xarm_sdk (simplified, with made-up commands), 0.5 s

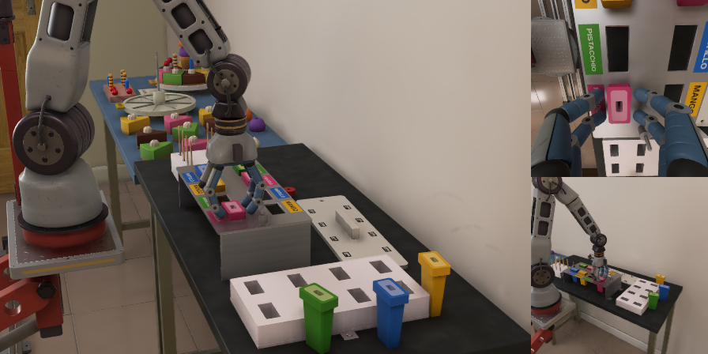R 593 -135 113, 0 -1 -100, 100 0 0, 41, tips 18 -29 147, 18 28 147, -18 28 147, -18 -29 147. Camera 222 -1509 698, 28 89 -35, 95 -31 -1
arm.set_servo_cartesian([592.7, -134.6, 112.6, 179.8, 0.4, 90.1])
arm.set_gripper_position(279)
arm.move_thumb(18.4, -29.3, 146.6)
arm.move_index(18.4, 28.1, 146.9)
arm.move_middle(-18.4, 28.1, 146.8)
arm.move_ring(-18.4, -28.5, 146.8)

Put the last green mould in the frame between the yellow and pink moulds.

arm.set_servo_cartesian([594.0, -149.1, 148.0, 179.7, 0.4, 90.6])
arm.set_gripper_position(290)
arm.move_thumb(18.4, -29.4, 146.6)
arm.move_index(18.4, 30.1, 146.8)
arm.move_middle(-18.4, 30.0, 146.7)
arm.move_ring(-18.4, -29.7, 146.7)
